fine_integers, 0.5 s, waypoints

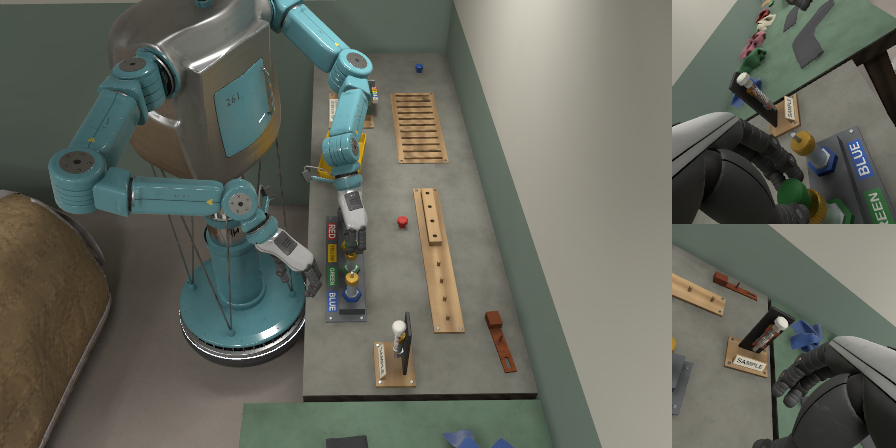R 508 -359 202, 0 0 -100, 100 0 0, 42, tips 15 18 124, 24 75 126, 7 76 125. L 515 -146 123, 0 -3 -100, -79 61 -1, 18, tips 14 -29 124, 26 -60 125, 8 -63 124. Base. Camera 967 -984 1139, -36 61 -71, 87 50 -1
50810,-35947,20197,-22238,-22164,20,4208,1468,1836,12410,2414,7519,12551,655,7568,12494,51543,-14587,12273,13716,-28088,379,1803,1383,-2859,12356,2591,-6010,12506,759,-6314,12404,0,0,0

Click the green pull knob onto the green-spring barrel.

50873,-35971,20155,-22235,-22160,24,4222,1482,1845,12412,2411,7517,12548,658,7561,12498,51507,-14427,10520,13733,-28071,275,283,1997,-6966,10369,2004,-3878,11622,539,-4444,11503,-2,2,0
